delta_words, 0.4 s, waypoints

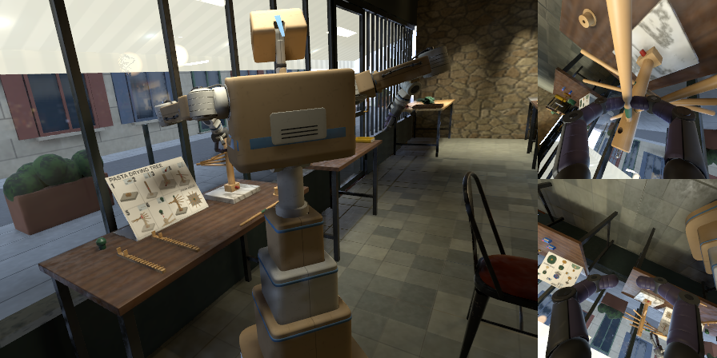R 541 245 1556, -30 84 46, -36 34 -87, 23, tips 0 -20 130, 0 19 130. L -235 305 1647, 21 81 55, -92 35 -16, 6, tips 0 12 130, 0 -11 130. Base. Camera 582, -2 28 96, 100 8 0

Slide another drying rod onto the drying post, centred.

R right 0 tipaway 0 close 1t500499500i500500500 L left 10 up 1 away 55 tipaway 0 close 6t500487491i500521485 B500500500
